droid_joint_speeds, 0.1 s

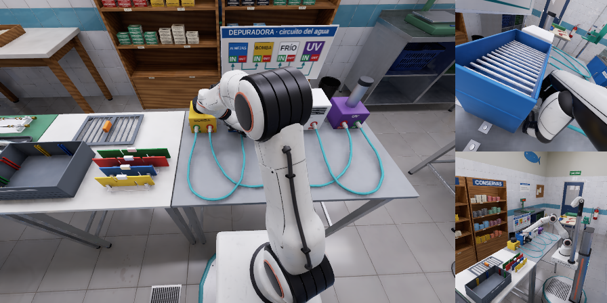R joints -21 29 100 -67 73 123, 665 67 35, 27 -1 -96, 0 -100 1, 8, tips 23 46 155, 25 85 158, 9 65 88, -14 61 79, -32 59 71. Torso joints 478. Base. Head -2 52. Camera 17 154 688, 62 -2 -79, -3 -100 0

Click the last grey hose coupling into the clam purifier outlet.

[0.00, 0.00, 0.00, 0.00, 0.00, 0.00, 0.88, 0.005, -0.030, 0.003, -0.005, 0.046, -0.001, 0.000, -0.006, 0.040, 0.001, -0.021, 0.023, -0.009, -0.010, 0.024, 0.000, 0.000, 0.000, 0.00, 0.00, 0.00]
